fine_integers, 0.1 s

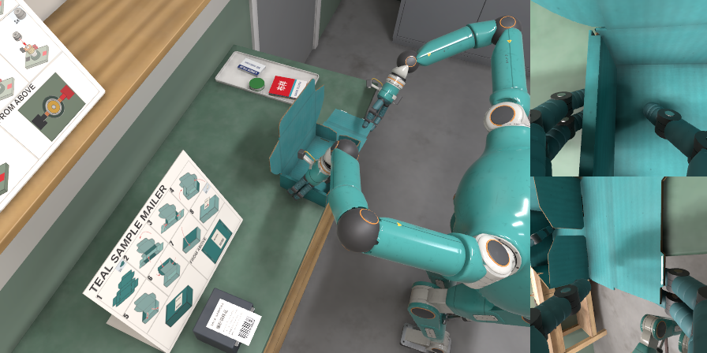R 480 -218 26, 25 73 -63, -7 -63 -77, 54, tips 0 -36 146, 12 35 147, -12 35 146. L 599 95 25, 50 7 -86, -13 -98 -16, 49, tips 0 33 145, 12 -33 147, -12 -33 147. Base. Camera 338 827 1199, 26 -51 -82, -91 -41 -4
48011,-21819,2608,-22532,2190,-2507,5437,0,-3613,14562,1151,3523,14678,-1151,3545,14644,59947,9532,2533,-29082,2609,-7669,4873,0,3325,14532,1151,-3266,14651,-1152,-3252,14691,0,0,0

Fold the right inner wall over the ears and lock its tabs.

48551,-21213,5927,-22290,2215,-2455,5506,0,-3643,14566,1151,3597,14691,-1151,3586,14699,59953,9720,1313,-28893,2670,-7427,5796,0,4278,14729,1152,-3275,14644,-1151,-3263,14684,-5,9,-1
